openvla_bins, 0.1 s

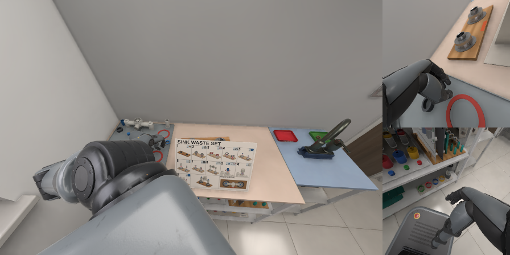R 152 722 668, -52 53 67, 78 -3 63, 96, tips 17 -13 122, 29 106 123, 6 107 125, -18 107 121. L -212 137 886, 1 69 72, -60 58 -55, 12, tips 17 -32 124, 25 -61 124, 6 -61 125, -13 -40 67. Base. Head 54 46. Camera 1619, 0 -70 -72

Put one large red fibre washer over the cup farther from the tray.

128 128 128 128 128 128 255 128 128 128 128 128 128 128 128 128 128 128 128 128 134 134 128 128 128 33 128 128 128 128 128 128 128 128 128 128 128 128 128 128 128 128 128
